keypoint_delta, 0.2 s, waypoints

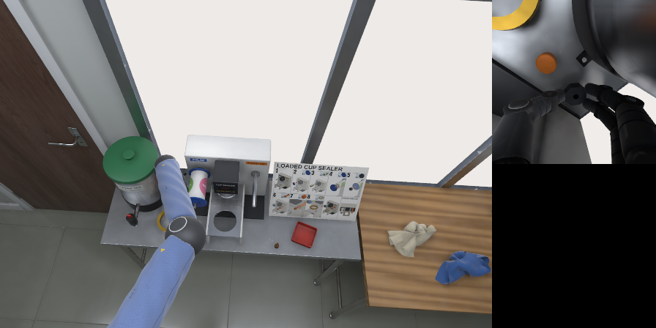R -275 1517 755, 4 97 25, -64 -17 75, 31, tips 0 -26 176, 15 28 178, -15 27 177. Base. Camera 1550, 2 86 50, 100 -3 0

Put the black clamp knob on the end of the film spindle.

R504482462497494527519496507t500513496i500489497m500491497 B500500500
